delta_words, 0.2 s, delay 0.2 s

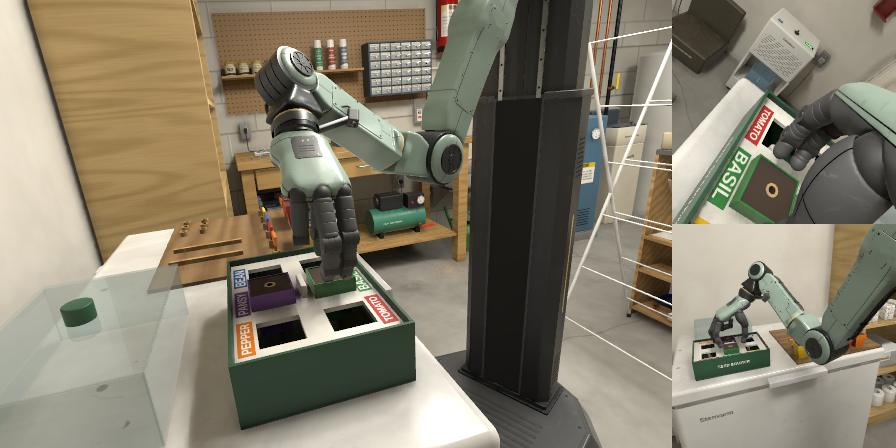R -26 189 460, -4 100 -2, 27 -1 -96, 64, tips 20 14 149, 31 97 150, 8 98 150, -14 49 75. Base. Camera 297, -2 30 95, 100 8 0

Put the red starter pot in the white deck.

R left 16 up 9 away 73 cw 14 close 1t500501500i500500500m500500500r500500505 B500500500
